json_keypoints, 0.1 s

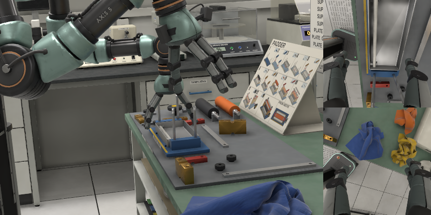R 489 -280 1136, 31 7 -95, 67 -72 17, 126, tips 0 -75 146, 12 74 147, -12 74 147. L 359 293 912, 0 0 -100, 95 30 0, 126, tips 0 75 146, 12 -74 147, -12 -74 147. Base. Camera 552 -1286 1332, -13 96 -23, 99 12 -5
{"right": {"points": [452.3, -287.9, 1249.5, 439.8, -227.4, 1123.3, 538.3, -332.5, 1147.7], "thumb": [0.0, -75.0, 145.5], "index": [11.5, 73.7, 146.7], "middle": [-11.5, 73.7, 146.7]}, "left": {"points": [359.3, 292.8, 1032.4, 428.8, 315.0, 912.3, 289.6, 270.6, 912.4], "thumb": [0.0, 75.2, 145.9], "index": [11.5, -74.0, 146.6], "middle": [-11.5, -74.1, 146.8]}, "base": [0.0, 0.0, 0.000]}

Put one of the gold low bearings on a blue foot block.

{"right": {"points": [452.2, -287.8, 1249.5, 439.7, -227.3, 1123.4, 538.2, -332.3, 1147.8], "thumb": [0.0, -74.9, 145.6], "index": [11.5, 73.6, 146.8], "middle": [-11.5, 73.6, 146.8]}, "left": {"points": [360.3, 298.1, 1037.0, 429.1, 322.1, 916.9, 291.2, 274.1, 917.0], "thumb": [0.0, 71.0, 145.9], "index": [11.5, -69.6, 146.6], "middle": [-11.5, -69.6, 146.8]}}
